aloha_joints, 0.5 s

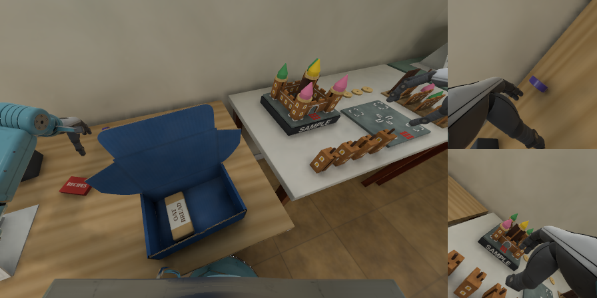R joints 53 103 -37 109 109 -41 -10, 483 -455 1063, 25 8 -96, 92 29 26, 60, tips 15 9 124, 21 84 125, 4 84 125. L joints 30 50 -2 93 30 -78 20, 542 523 870, -2 13 -99, -94 -35 -2, 92, tips 15 7 124, 21 -100 125, 4 -100 125. Torso joints 253. Base. Head 0 52. Camera 165 0 1301, 62 0 -78, 0 -100 0
[0.530, 0.867, -0.029, 1.629, 0.523, -1.365, 0.345, 0.96, 0.015, 0.007, 0.124, 0.021, -0.100, 0.125, 0.004, -0.100, 0.125, 0.919, 1.794, -0.647, 1.895, 1.902, -0.719, -0.178, 0.63, 0.015, 0.009, 0.124, 0.021, 0.084, 0.125, 0.004, 0.084, 0.125, 0.253, 0.000, 0.000, 0.000, 0.001, 0.901]

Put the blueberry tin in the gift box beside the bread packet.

[0.560, 0.839, 0.042, 1.546, 0.641, -1.319, 0.326, 0.97, 0.015, 0.007, 0.124, 0.021, -0.101, 0.125, 0.004, -0.100, 0.125, 0.918, 1.793, -0.646, 1.895, 1.901, -0.720, -0.177, 0.62, 0.015, 0.010, 0.125, 0.022, 0.085, 0.125, 0.004, 0.084, 0.125, 0.253, 0.000, 0.000, -0.001, 0.001, 0.901]
